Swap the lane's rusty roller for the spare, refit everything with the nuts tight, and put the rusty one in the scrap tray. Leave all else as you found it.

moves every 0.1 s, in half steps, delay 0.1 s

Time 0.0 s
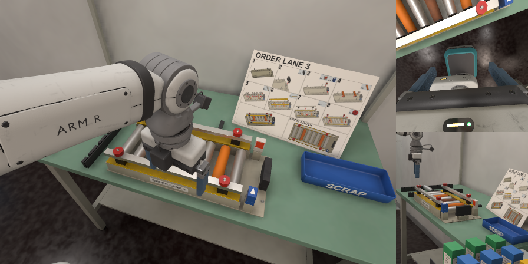C545 R486595316500600500585500447110e428522244

hold
B504500504
B513500515
B525501530
B536501545
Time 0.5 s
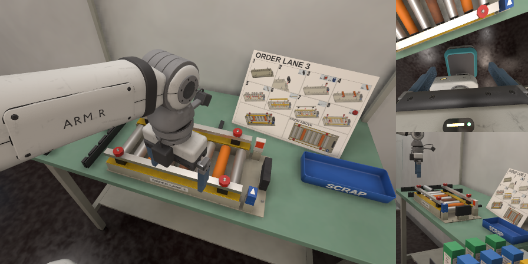C545 R486595322500600500586500449110e431522249

B542501555
R499500502 B542502561
B537502561
B529503552
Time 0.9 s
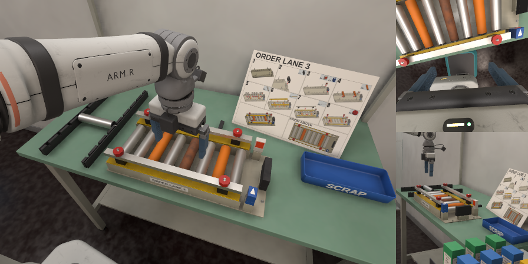C545 R485595341500600500590500457110e436522261

B517504535
hold
hold
R501500498
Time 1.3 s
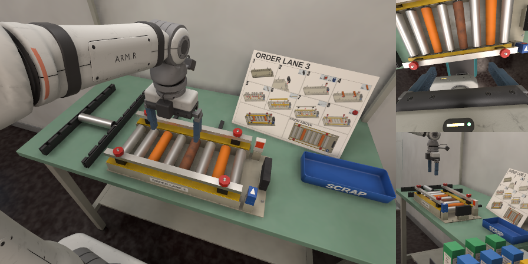C545 R482595349500600500593500464110e440522268

hold
hold
hold
R512502493500504500460 B500500500
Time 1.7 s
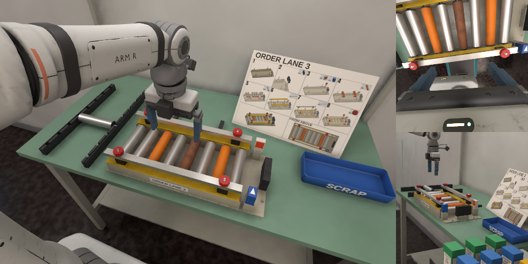C545 R482595349500600500593500464110e440522268

R527506489500510500460
R545512480500516500460
R561516471500522500465
R574518466500526500500
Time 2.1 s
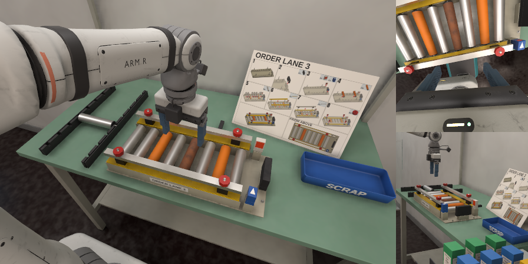C545 R491597345500600500589501454079e440522270

R580520465498528499500
R577520465498528499500
R567518468501526498500
R550512476501518498500
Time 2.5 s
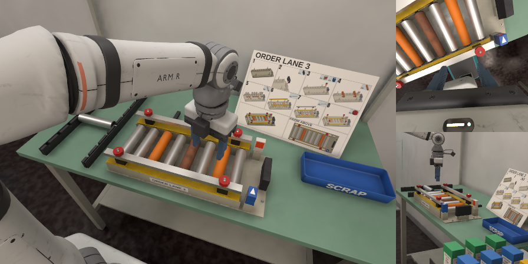C545 R505601339499600500579501439062e443522273

R532506485498512499500
R517504492
hold
R501500498
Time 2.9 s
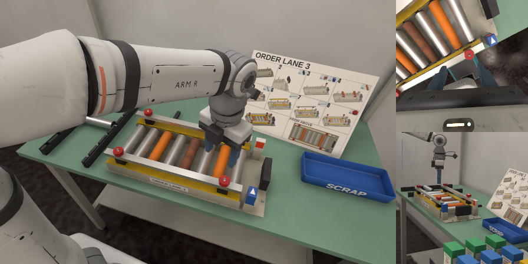C545 R511603336499600500574500433062e445522275

hold
hold
R504516498500508500480
R509536494501516498500
R513556487500526500500
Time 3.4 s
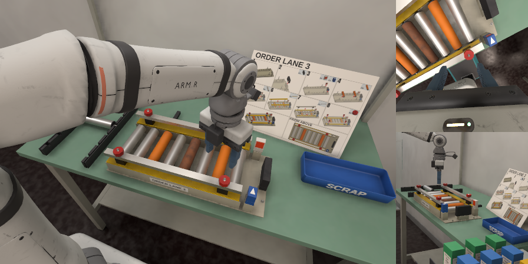C545 R512605336500600500572500430061e446522276

R516568484500534500500
R515574486500534500500
R511568491500532500500
R506554495501526498500
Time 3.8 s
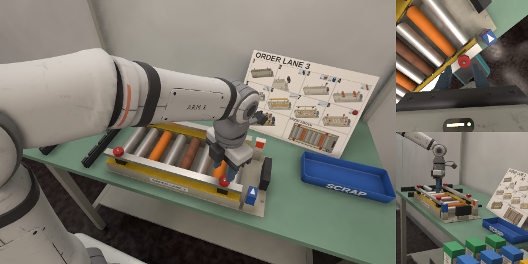C545 R515618333500600500556500417042e450522278

R501540498501518498500
R500522500500510500500
R500508500500510500500
R500500500500540500500
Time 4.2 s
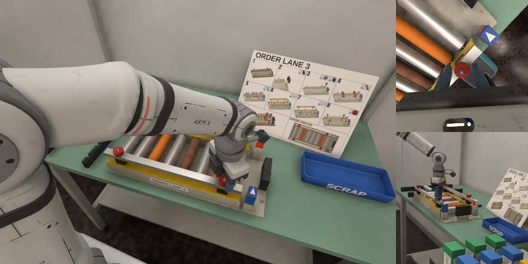C545 R516627333500600500543500410042e453523281

R498500499500576500500
R500500500500596500500
R500500500500600500500
R500498500500600500500
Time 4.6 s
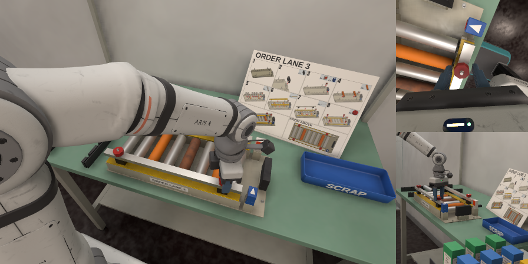C545 R516627333500600500499500400042e453523281

R500500500500594500500
R500500500500566500500
R500500500500536500500
R500498500500514500500
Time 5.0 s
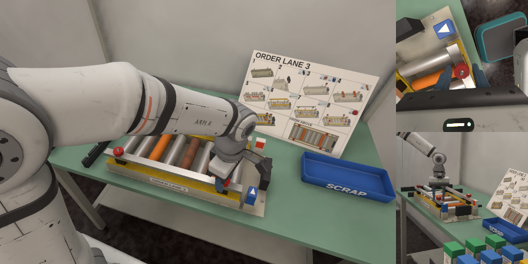C545 R516627333500600500439500420042e453523281

hold
R500500500
R500500500500500500460
R500500500500500500460
R500500500500500500460
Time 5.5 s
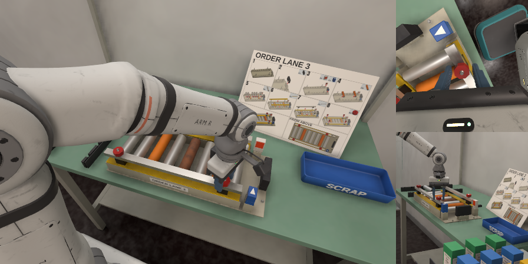C545 R516627333500600500434500425042e453523281

R500500500500500500460
hold
hold
R500500500500492500500
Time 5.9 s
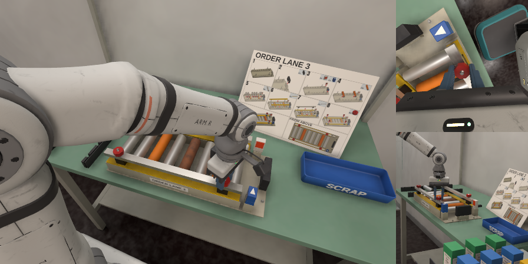C545 R516627333500600500434500425029e453523281

R500500500500458500500
R500500500500418500500
R500500500500398500500
R500500500500394500500
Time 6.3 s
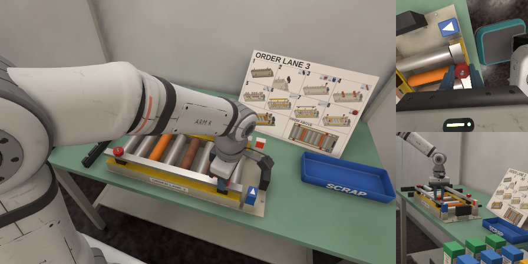C545 R516627333500600500469500405028e453523281

R500500500500394500500
R500500500500396500500
R500500500500396500500
R500500500500394500500
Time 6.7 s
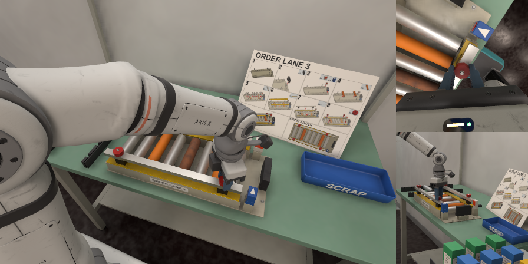C545 R516627333500600500535500406028e453523281

R500500500500394500500
R500500500500394500500
R500500500500394500500
R500500500500394500500
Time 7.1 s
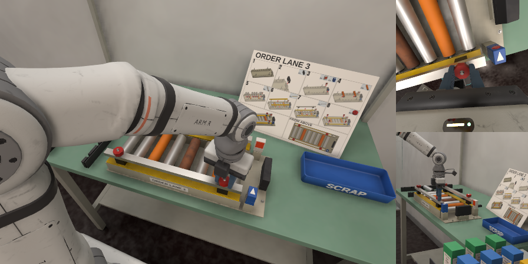C545 R516627333500600500591500457028e453523281

R500500500500396500500
R500500500500396500500
R500500500500394500500
R500500500498394499500
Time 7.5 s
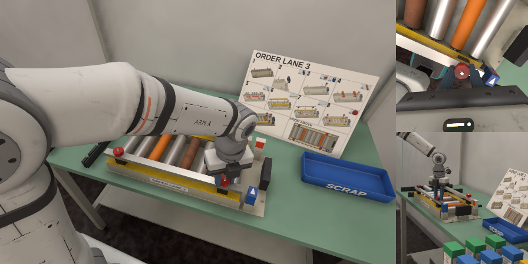C545 R516627333500600501595500532028e453523281

R500500500498394499500
R500500500498394499500
R500500500498394499500
R500500500498396499500
